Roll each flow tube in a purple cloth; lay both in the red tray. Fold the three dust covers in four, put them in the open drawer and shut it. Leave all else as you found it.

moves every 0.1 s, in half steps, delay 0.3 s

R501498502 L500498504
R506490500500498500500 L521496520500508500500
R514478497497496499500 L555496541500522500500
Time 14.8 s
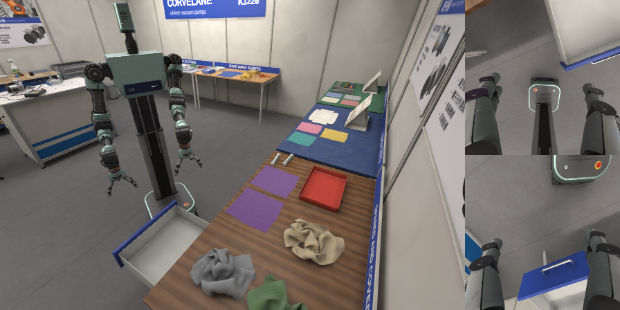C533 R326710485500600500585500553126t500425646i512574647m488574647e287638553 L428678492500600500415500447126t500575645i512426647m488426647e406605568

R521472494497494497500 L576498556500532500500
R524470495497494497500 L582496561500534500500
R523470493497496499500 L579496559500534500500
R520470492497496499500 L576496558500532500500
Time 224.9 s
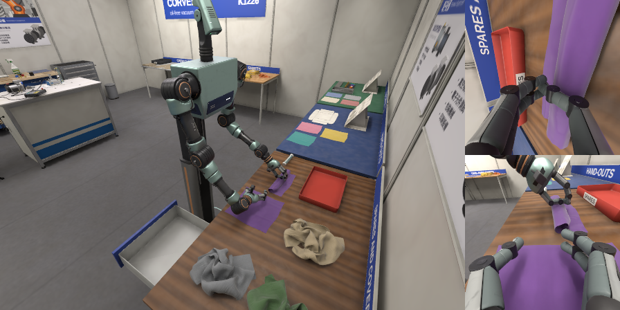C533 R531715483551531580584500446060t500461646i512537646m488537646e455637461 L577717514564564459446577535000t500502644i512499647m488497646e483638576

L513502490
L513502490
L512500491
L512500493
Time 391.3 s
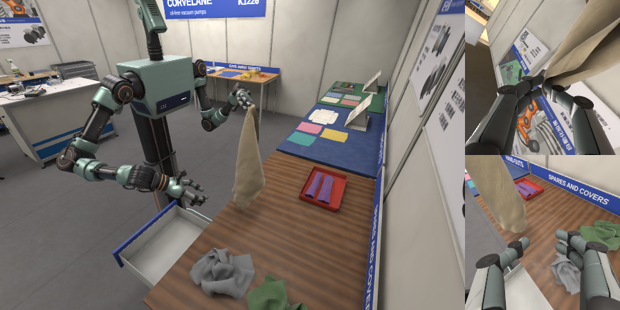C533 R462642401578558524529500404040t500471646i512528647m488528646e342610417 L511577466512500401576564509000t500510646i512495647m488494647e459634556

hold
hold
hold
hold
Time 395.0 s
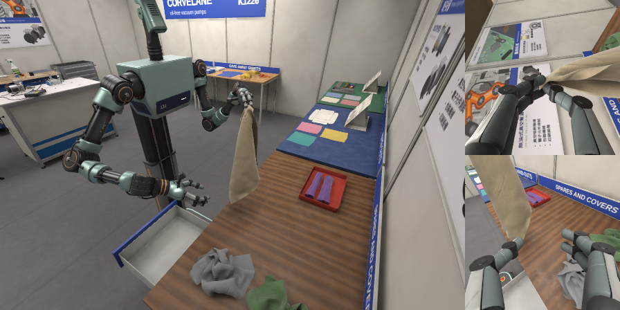C533 R462647408583547531535501406059t500461646i512537647m488538646e341615423 L511576466511500401514599502000t500508645i512497646m488496646e460634556

R498506511502498495500 L499496503497500536500
R499506513502496495500 L499496503496500534500
R499506513500496496500 L500496504496498534500
R499506513502496495500 L500496504496498534500m500518490
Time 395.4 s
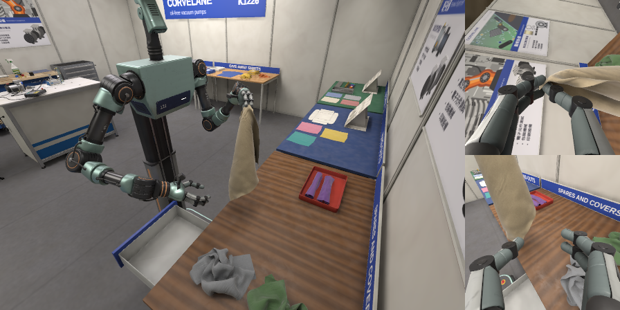C533 R462648410584543534537501407059t500461646i512537647m488538646e342617425 L511576466511500401487599499000t500508645i512497646m488497646e460634556

R499508513502498493500 L497496503495500536500
R499506513502498493500 L497496503494500534500
R499506513502496495500 L499496503496500534500
R498506511502496495500 L499496503496500534500
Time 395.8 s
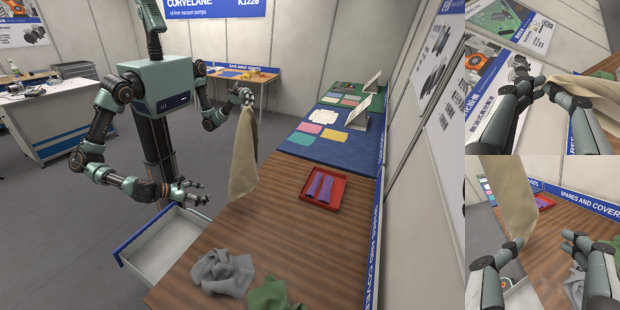C533 R462650413584539537539501408059t500461646i512537647m488538646e342619428 L511575467512501401462592496000t500508645i512497646m488497646e460634555

R498506511502498495500 L499496503495500536500
R499506513502498495500 L499496503495500536500
R499508513502496495500 L500496504496500534500
R499508513502496495500 L500496504496500534500
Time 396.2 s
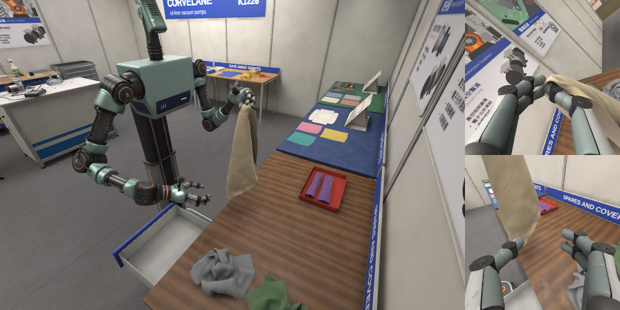C533 R462652415585535539541501409059t500461646i512537647m488538646e343621430 L511575466512501401439579493000t500508645i512497646m488497646e460634555

R499506513502498495500 L499496503495500536500
R499506513502498495500 L497496503495500536500
R498506511500496496500 L497496503496500534500
R499506513500496496500 L499498503496500534500
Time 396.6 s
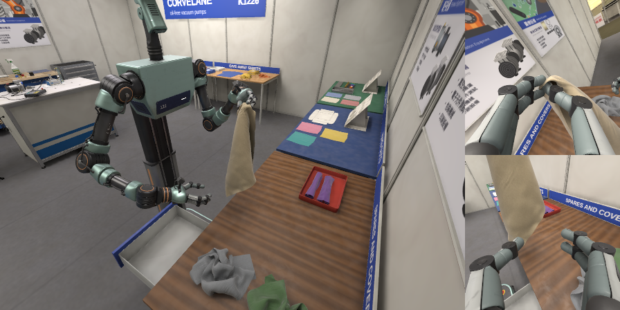C533 R462654417586531542544501410059t500461646i512537647m488538646e344623433 L511575467512501401420559491000t500508645i512497646m488497646e461634555

R499506513502498495500 L499496503496500534500
R499508513502498495500 L499496503495500536500
R499506513502496495500 L499496503494500534500
R499506513502496495500 L497498503496500534500
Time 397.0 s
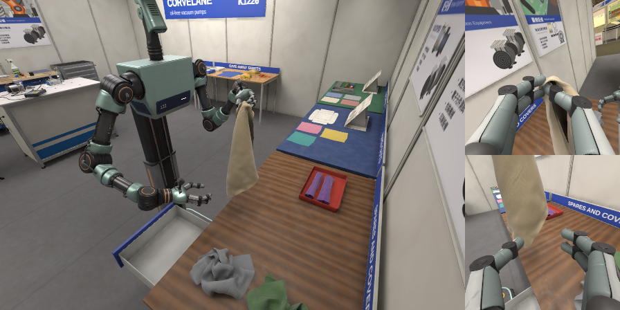C533 R462656420586527544546500411059t500461646i512537647m488538646e346624435 L511574466512500401407535489000t500507645i512497646m488497646e461634555

R500506511502498495500 L497496503496500534500
R498502507500498496500 L499496503497500520500
hold
hold
